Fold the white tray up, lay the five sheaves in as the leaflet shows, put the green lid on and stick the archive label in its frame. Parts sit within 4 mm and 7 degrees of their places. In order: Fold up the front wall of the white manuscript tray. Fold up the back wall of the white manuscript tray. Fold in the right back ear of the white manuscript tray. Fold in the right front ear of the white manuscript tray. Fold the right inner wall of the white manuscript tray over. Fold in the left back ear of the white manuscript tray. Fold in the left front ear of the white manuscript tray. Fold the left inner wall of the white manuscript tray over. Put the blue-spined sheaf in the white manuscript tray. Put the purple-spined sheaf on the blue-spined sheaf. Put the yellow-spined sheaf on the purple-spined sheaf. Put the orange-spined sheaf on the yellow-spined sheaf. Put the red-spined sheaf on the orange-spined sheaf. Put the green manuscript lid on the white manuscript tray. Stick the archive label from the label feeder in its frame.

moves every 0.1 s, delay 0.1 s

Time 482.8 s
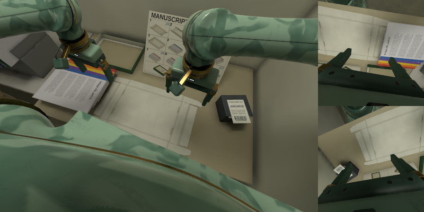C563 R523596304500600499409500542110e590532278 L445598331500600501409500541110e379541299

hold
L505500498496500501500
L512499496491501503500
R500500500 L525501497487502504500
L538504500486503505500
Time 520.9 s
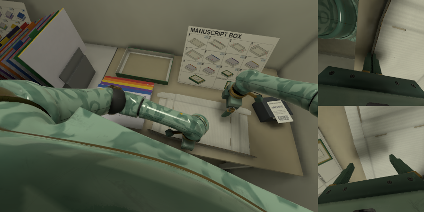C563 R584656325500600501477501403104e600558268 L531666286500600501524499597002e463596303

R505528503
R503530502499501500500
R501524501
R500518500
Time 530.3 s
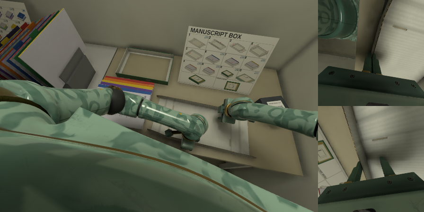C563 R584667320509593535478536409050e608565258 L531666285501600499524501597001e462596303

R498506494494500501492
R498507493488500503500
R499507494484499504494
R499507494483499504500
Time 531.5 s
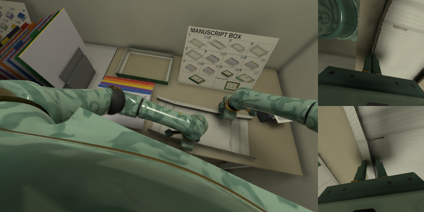C563 R583668319503599511476511404027e603564264 L531666285501600499525501597001e463596303

hold
hold
hold
hold
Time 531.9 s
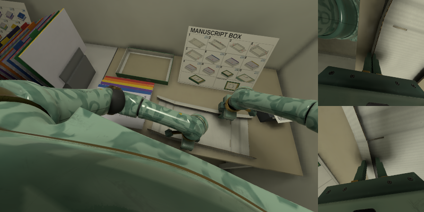C563 R583668319503599511476511404027e603564264 L531666285501600499525501597001e463597303

hold
hold
hold
hold
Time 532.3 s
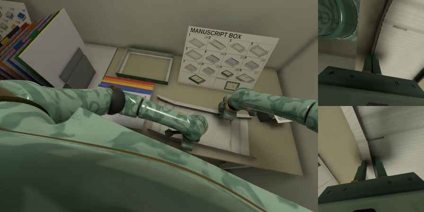C563 R583668319503599511476511404026e603564264 L531666285501600499525501597001e463596303

hold
hold
hold
hold
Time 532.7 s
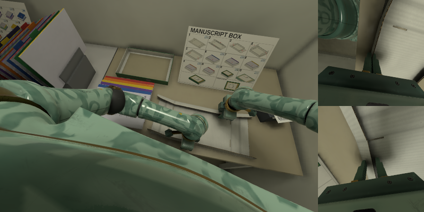C563 R583668319503599511476511404026e603564264 L531666285501600499525501597001e463596303

hold
hold
hold
hold
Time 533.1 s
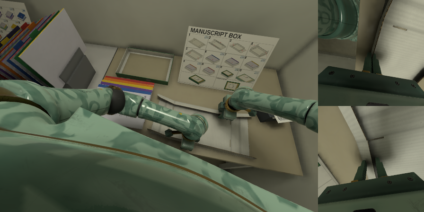C563 R583668319503599511476511404026e603564264 L531666285501600499525501597001e463596303

hold
hold
hold
hold
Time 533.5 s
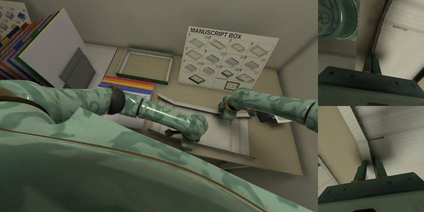C563 R583668319503599511476511404026e603564264 L531666285501600499525501597001e463596303

hold
hold
hold
hold
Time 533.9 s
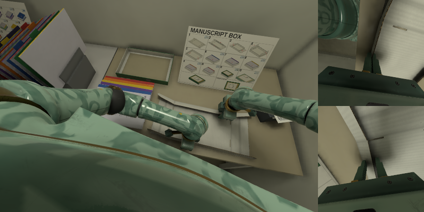C563 R583668319503599511476511404026e602564264 L531666285501600499525501597001e463596303

R498497495
R498487495
R498474496
R499467497499501501500
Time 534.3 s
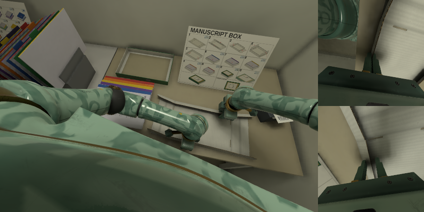C563 R583666318503599510476510403026e604562263 L531666285501600499525501597001e462596303

R501470499501508503500
R505479500503515505500
R511483500505522507500
R515483501506526509500
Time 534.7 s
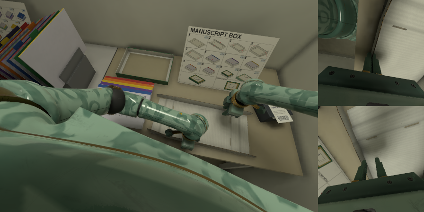C563 R584654317500599512465511407025e610554261 L532666286501600500524500597001e463596303

R519485502507527510500
R523488503507528509475e517493480
R525492502507528509500e515496481
R526494503507527509500e513499480
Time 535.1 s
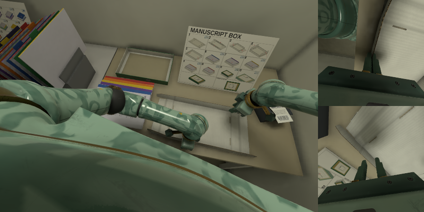C563 R591648318494597523430512429025e618551252 L531666286501600500524500597001e462596303

R528498503507528509500e511503480
R528501504507528509500e508505484
R527505503507528509500
R526508503508527509500
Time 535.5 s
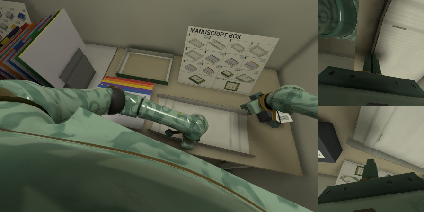C563 R603647319494593535407507465000e622552245 L531666286501600500524500597001e462596303

R523511503508527509500
R521514502507527509500
R515515502506524507500
R510514502505520506500
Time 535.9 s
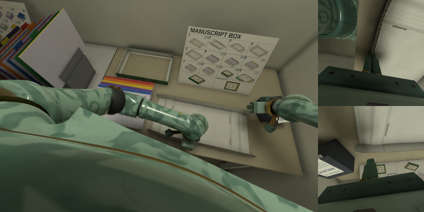C563 R613652321498589546400496504000e623557239 L531666286501600500524500597001e462596303

R505509501504512503500
R502503500502505501500
hold
hold
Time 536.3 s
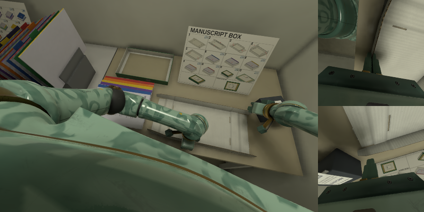C563 R616656321503586551403489524000e622563237 L531666286501600500524500597001e462596303

hold
R500511511
R500524522501501500500
R500529523
R501525516500500499500
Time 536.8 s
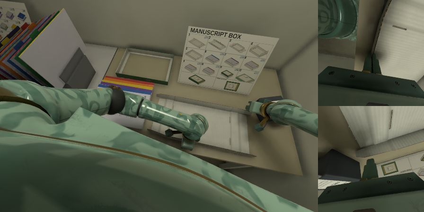C563 R616661325503586551404489524000e618566243 L531666286501600500524500597001e462596303

R501515496497499500500
R499505476494499501500e509493493
R494500464491499502500
R485499461488499503500
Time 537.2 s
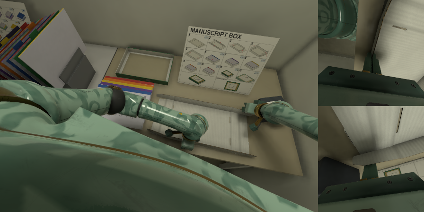C563 R616668324502588548403490524000e615569246 L532666286501600500524500597001e462596303

R472500464486499503500
R462500472486498503500
R457500483486498503500
R456500494486498504500e487497523
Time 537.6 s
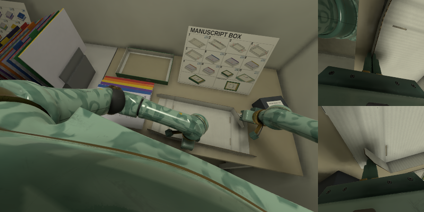C563 R606667310498595531404490524000e619565242 L531666286501600500524500597001e462596303

R459500506486498504500
R464500514486499503500
R471499521488499503500
R477499525490499503500
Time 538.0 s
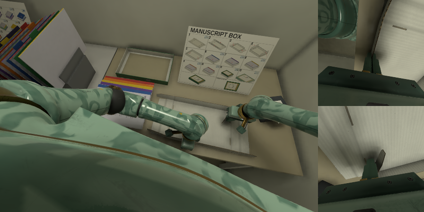C563 R590668311493599512404490524000e611565254 L531666286501600500524500597001e462596303

R485499525494499501500
R490499523
R496499517500500500500
R498500511
